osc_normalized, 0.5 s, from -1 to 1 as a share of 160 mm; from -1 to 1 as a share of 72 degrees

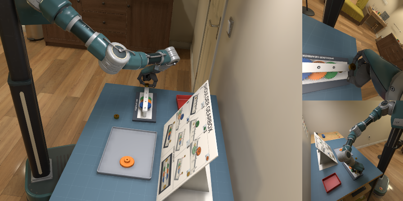R 502 -146 63, 1 1 -100, -66 76 0, 10, tips 18 29 107, 20 64 108, 6 45 63, -10 43 56, -22 41 51. Base. Camera 84 -1275 801, 30 77 -57, 94 -32 7

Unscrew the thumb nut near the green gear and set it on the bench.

[0.001, 0.000, 0.002, -0.002, 0.001, 0.052, 1.00, -0.003, -0.041, 0.022, -0.005, 0.039, 0.025, 0.000, 0.000, 0.000, 0.000, 0.000, 0.000, 0.000, 0.000, 0.000, 0.000, 0.000, 0.000]
